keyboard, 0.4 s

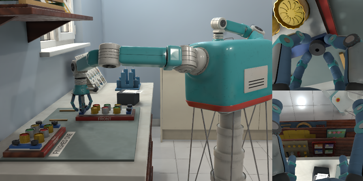R 476 199 1831, 0 100 0, -77 0 -63, 126, tips 0 -73 123, 72 0 123, 0 72 123, -72 0 123. L -281 395 1514, 0 100 0, 34 0 -94, 34, tips 0 23 123, 24 0 123, 0 -24 123, -24 0 123. Base. Camera 457, 0 20 98, 100 2 0

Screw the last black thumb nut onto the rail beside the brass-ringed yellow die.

L> w1 e1 x7 thumb 0 -3 0 index -4 0 0 middle 0 4 0 ring 3 0 0
